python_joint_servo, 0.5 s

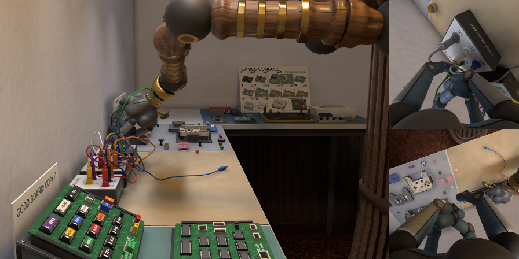R joints 86 105 -73 106 118 -101 1, 519 -498 367, -6 14 -99, 90 43 0, 0, tips 0 21 148, 20 0 179, 0 -25 105, -20 0 179. L joints -2 95 -113 92 43 -62 113, 751 -271 96, 68 -25 -69, -72 -5 -70, 0, tips 0 -20 148, 18 0 179, 0 24 107, -7 -1 172. Torso joints 297. Base. Camera 581 1174 383, -6 -98 -18, -100 6 0
right.servo_j([1.499, 1.835, -1.269, 1.857, 2.065, -1.769, 0.015])
right.gripper.move(0.000)
right.move_thumb(0.000, 0.021, 0.148)
right.move_index(0.020, 0.000, 0.179)
right.move_middle(0.000, -0.025, 0.105)
right.move_ring(-0.020, 0.000, 0.179)
left.servo_j([-0.041, 1.660, -1.966, 1.598, 0.748, -1.081, 1.968])
left.gripper.move(0.000)
left.move_thumb(0.000, -0.020, 0.148)
left.move_index(0.018, 0.000, 0.179)
left.move_middle(0.000, 0.024, 0.107)
left.move_ring(-0.007, -0.001, 0.172)
torso.move(0.297)
base.move(0.000, 0.000, 0.000)

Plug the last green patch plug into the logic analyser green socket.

right.servo_j([1.499, 1.835, -1.270, 1.855, 2.065, -1.769, 0.015])
right.move_thumb(0.000, 0.026, 0.141)
right.move_index(0.019, 0.001, 0.178)
right.move_middle(0.000, -0.026, 0.113)
right.move_ring(-0.020, 0.000, 0.178)
left.servo_j([-0.044, 1.653, -1.969, 1.594, 0.741, -1.083, 1.970])
left.move_thumb(0.000, -0.026, 0.141)
left.move_index(-0.001, 0.000, 0.167)
left.move_middle(0.000, 0.025, 0.114)
left.move_ring(0.009, 0.000, 0.160)
